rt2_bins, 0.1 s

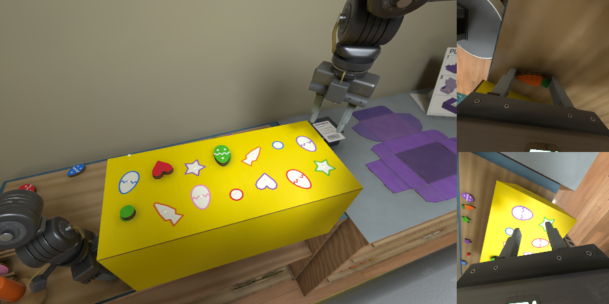R 436 -364 349, 0 0 -100, -81 -59 0, 50. L 411 224 27, 5 -17 -98, 96 29 0, 67. Base. Head -18 47. Camera 126 -25 674, 65 -21 -73, -31 -95 0

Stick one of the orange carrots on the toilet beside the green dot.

0 128 128 128 128 128 128 139 128 128 139 128 128 128 110 128 128 128 128 128
